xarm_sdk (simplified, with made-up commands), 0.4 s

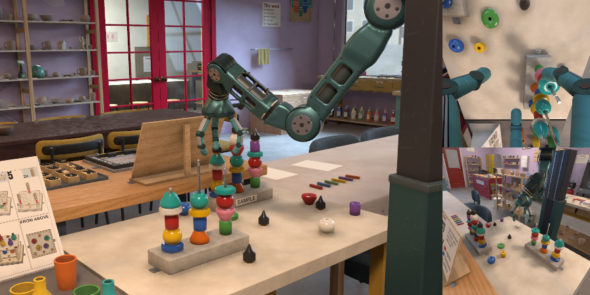R 442 277 263, -1 1 -100, -96 28 1, 84, tips 0 -50 153, 43 25 152, -43 25 152. Base. Camera -886 930 549, 88 -44 -19, -45 -89 -1
arm.set_servo_cartesian([442.4, 276.7, 262.8, 179.6, 0.2, -106.3])
arm.set_gripper_position(483)
arm.move_thumb(0.0, -50.5, 152.7)
arm.move_index(43.4, 25.1, 152.4)
arm.move_middle(-43.5, 25.1, 152.1)
base.move(0.0, 0.0, 0.0)

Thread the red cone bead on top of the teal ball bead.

arm.set_servo_cartesian([478.1, 182.4, 231.5, 179.6, -0.5, -107.9])
arm.set_gripper_position(487)
arm.move_thumb(0.0, -50.3, 152.2)
arm.move_index(44.0, 25.8, 152.4)
arm.move_middle(-44.2, 25.3, 152.0)
